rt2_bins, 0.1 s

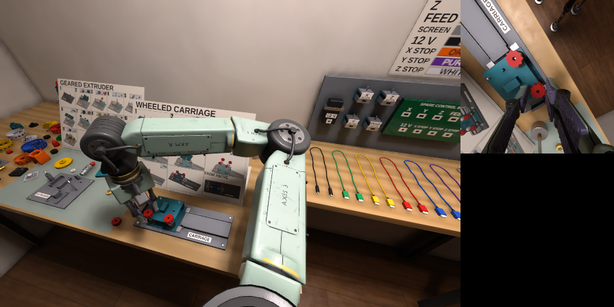R 449 314 75, -1 -1 -100, -82 57 0, 29. Base. Camera 238 21 523, 73 18 -65, 24 -97 0

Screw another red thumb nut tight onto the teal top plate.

0 128 128 128 128 128 170 192 128 128 128
